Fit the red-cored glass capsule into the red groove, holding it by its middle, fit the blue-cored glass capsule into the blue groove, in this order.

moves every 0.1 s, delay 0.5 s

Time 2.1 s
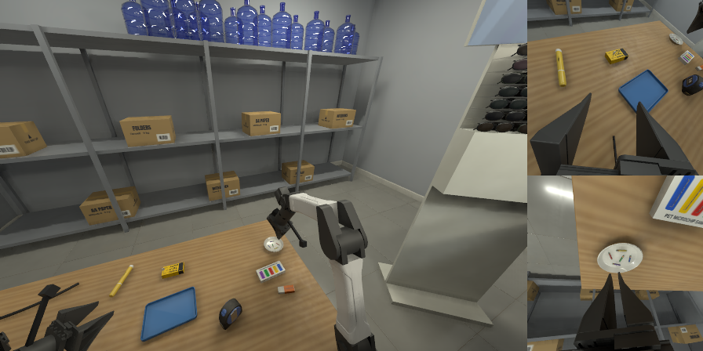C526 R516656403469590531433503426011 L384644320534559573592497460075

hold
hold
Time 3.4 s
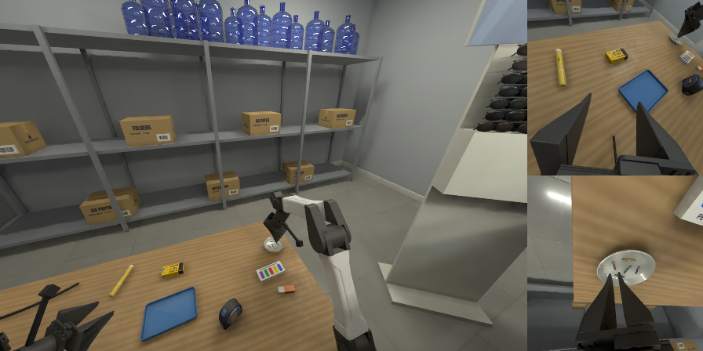C526 R515666407472592526436503423011 L384644320534559573592497460075

hold
hold
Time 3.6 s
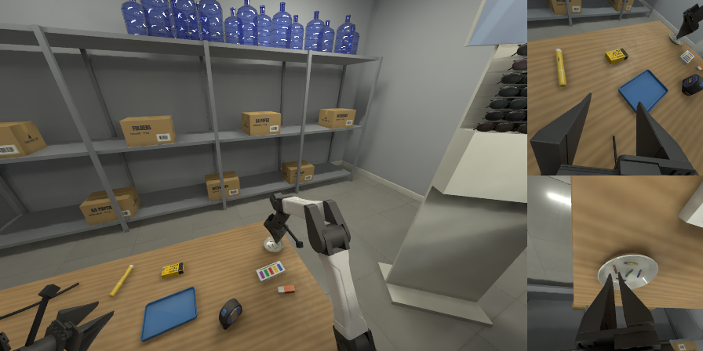C526 R516668407473593526436502423011 L384644320534559573592497460075

hold
R501503501500500500500
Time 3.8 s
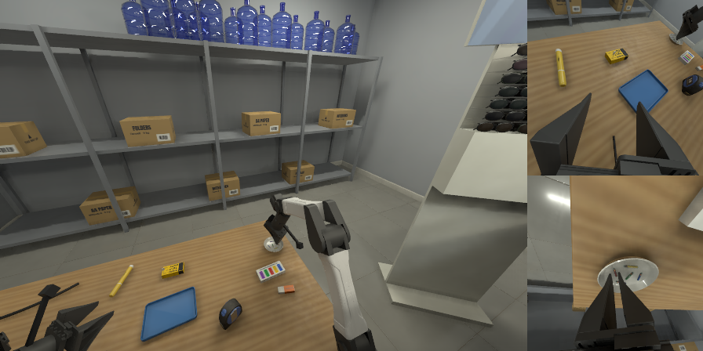C526 R516669406473593525436502423011 L384644320534559573592497460075

R499499501501500500495
R500498501
R501498502
R501498502501500500497
R501498502
hold
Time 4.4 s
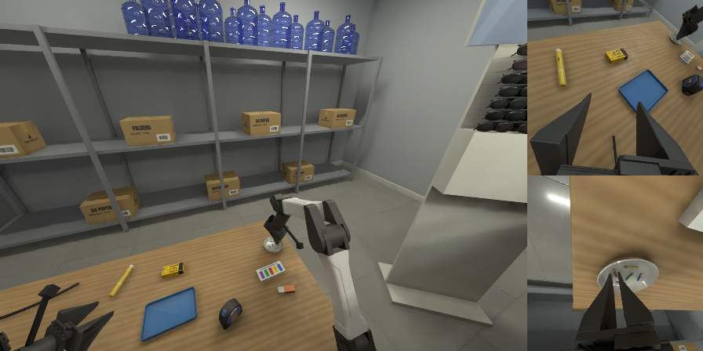C526 R516669406473593525436502423011 L384644320534559573592497460075

hold
R501488500500502500500
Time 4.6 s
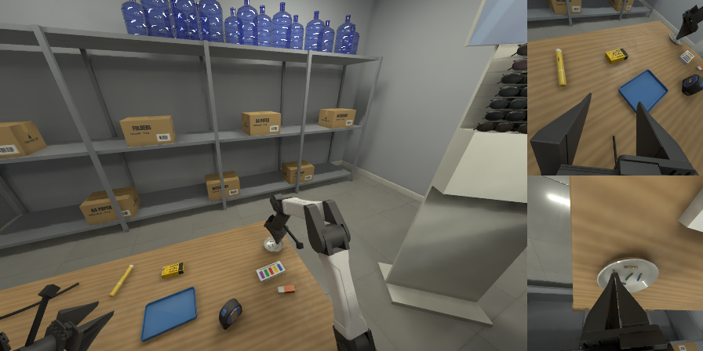C526 R516669406473593525436502423003 L384644320534559573592497460075

R500479497500504499500
R496473490501509500500
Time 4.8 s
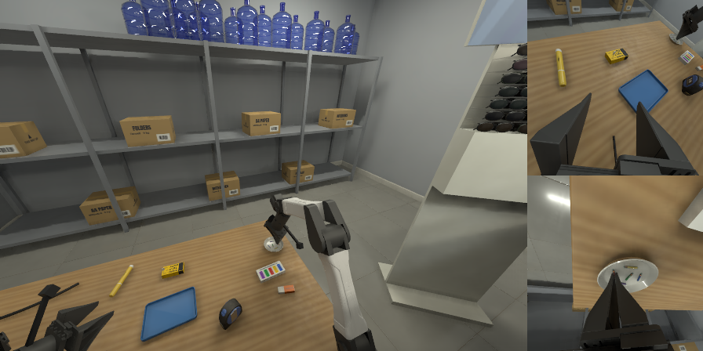C526 R516669406473593525436502423003 L384644320534559573592497460075

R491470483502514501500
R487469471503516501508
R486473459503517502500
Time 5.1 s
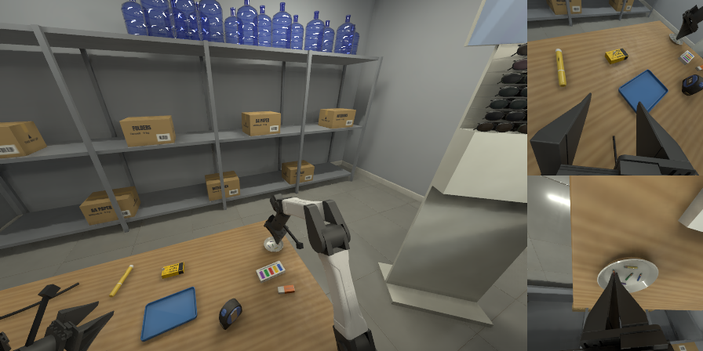C526 R516669406473593525436502423003 L384644320534559573592497460075

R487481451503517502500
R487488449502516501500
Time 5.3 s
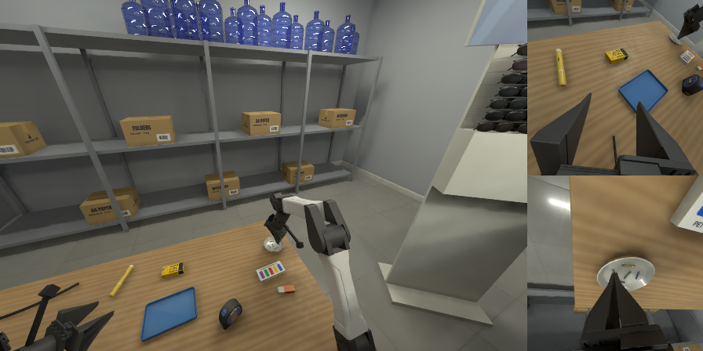C526 R516666405475594524433501425003 L384644320534559573592497460075

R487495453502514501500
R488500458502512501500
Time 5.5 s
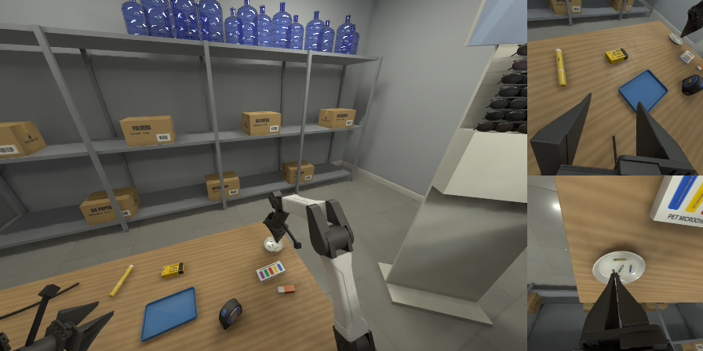C526 R514661401476593528426501433004 L384644320534559573592497460075

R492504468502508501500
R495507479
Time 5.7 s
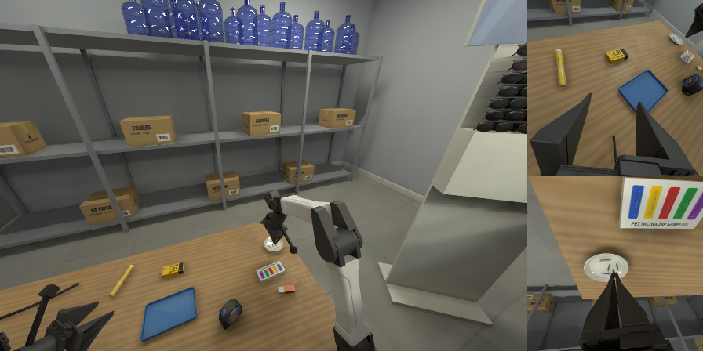C526 R511656392478592532419501442003 L384644320534559573592497460075

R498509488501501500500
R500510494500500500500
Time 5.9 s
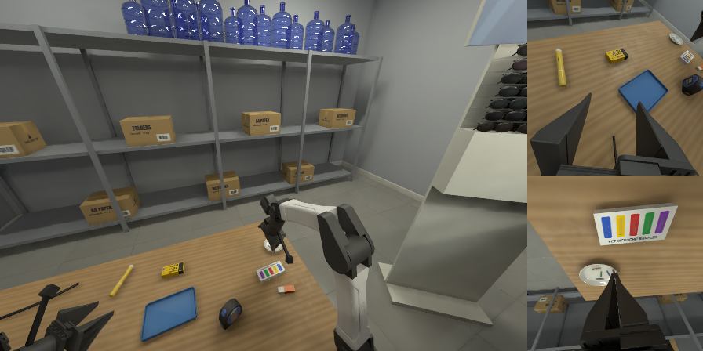C526 R509655385481592534414501448003 L384644320534559573592497460075

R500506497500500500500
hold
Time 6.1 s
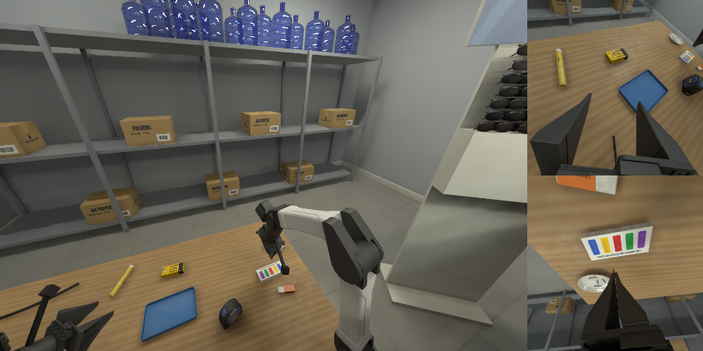C526 R506656374484592535410501457003 L384644320534559573592497460075

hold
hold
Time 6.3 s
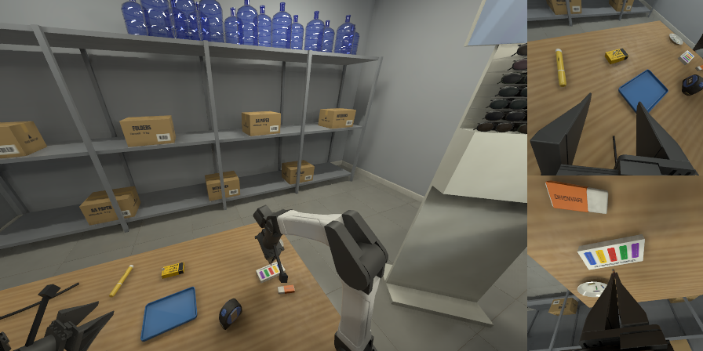C526 R505658370484592535409501458003 L384644320534559573592497460075

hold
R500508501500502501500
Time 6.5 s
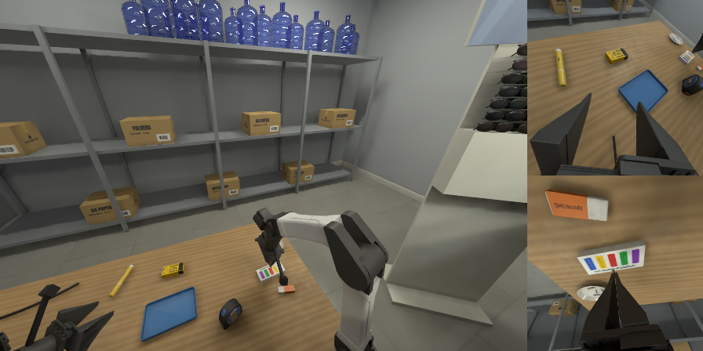C526 R505660369485593535409501458003 L384644320534559573592497460075

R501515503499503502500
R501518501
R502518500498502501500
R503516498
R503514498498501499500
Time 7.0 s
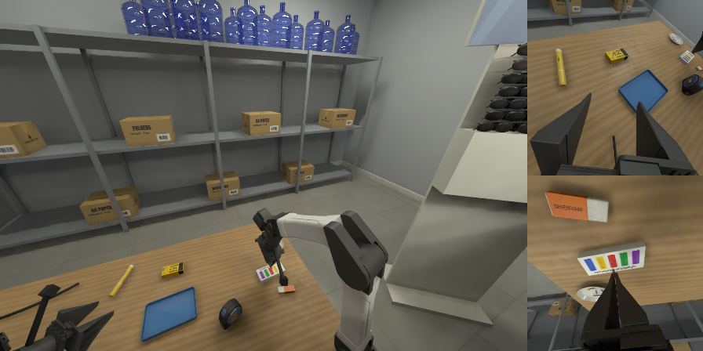C526 R505660369485593534409501458003 L384644320534559573592497460075

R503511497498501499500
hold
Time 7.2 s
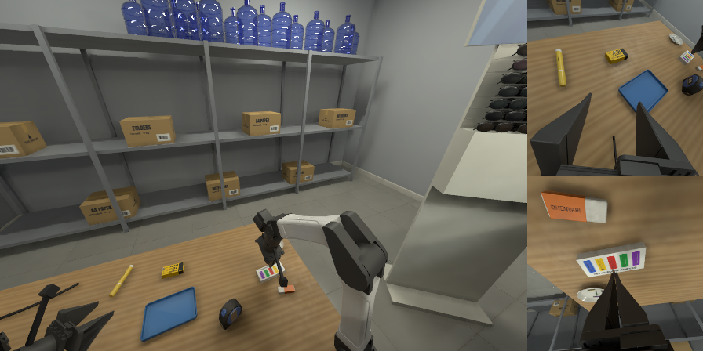C526 R505662370484592535409500459003 L384644320534559573592497460075

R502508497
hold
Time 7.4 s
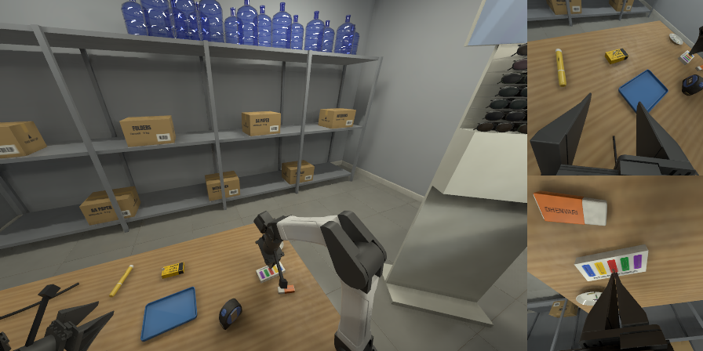C526 R506664370484592535409499459003 L384644320534559573592497460075

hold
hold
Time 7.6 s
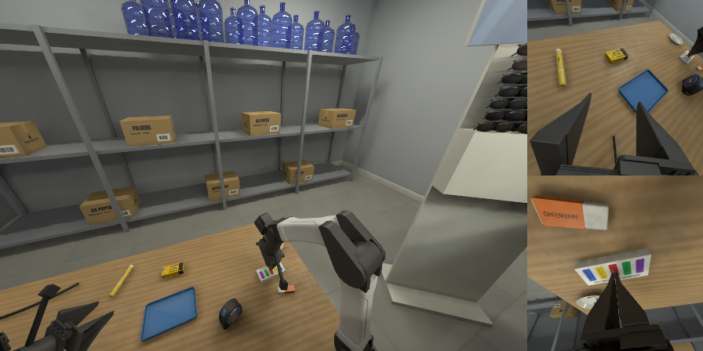C526 R506666370484593534409499460003 L384644320534559573592497460075

hold
R500502500500500500500
R498498502501500501512
R499497502
R499497502
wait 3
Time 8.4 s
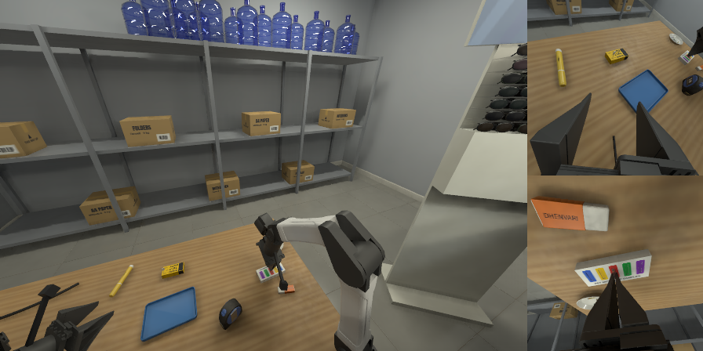C526 R506666369484593534409499459003 L384644320534559573592497460075

R500489500500498500500
R502482501499496500496
